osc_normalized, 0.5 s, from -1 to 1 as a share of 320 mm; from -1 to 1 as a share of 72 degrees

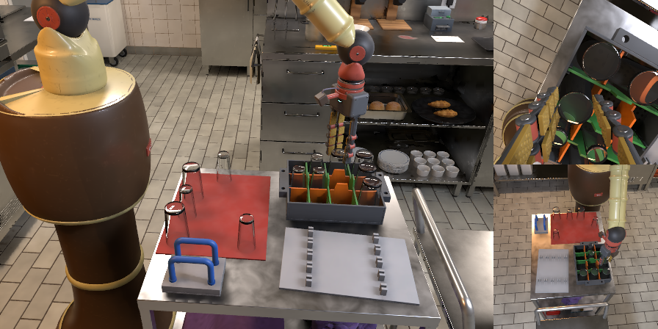R 733 -97 111, 0 0 -100, 42 -91 0, 44. Base. Camera 461 -1072 699, 2 84 -54, 100 -2 0

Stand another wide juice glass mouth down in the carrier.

[0.000, 0.000, 0.000, 0.000, 0.000, 0.000, 0.10, 0.000, 0.000, 0.000]
